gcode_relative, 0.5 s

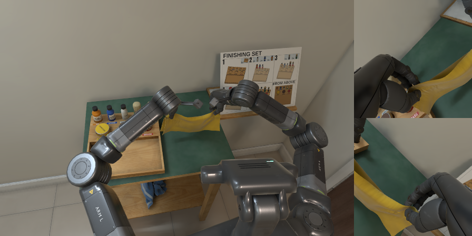R 563 -198 161, 4 1 -100, 100 5 4, 0, tips 16 39 122, 23 52 125, 6 51 123, -10 43 56, -22 42 51. L 592 -18 161, 3 -1 -100, -93 35 -3, 0, tips 17 -41 122, 23 -55 125, 6 -55 125, -10 -43 56, -22 -42 51. Base. Camera 19 189 842, 61 -25 -75, -32 -94 5

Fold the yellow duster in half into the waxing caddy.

T1 G91 G1 X25.9 Y94.9 Z7.4 A0.6 B-12.7 C-0.6 S0.0
T2 G91 G1 X27.1 Y95.8 Z7.8 A-4.7 B-12.0 C-0.3 S0.6
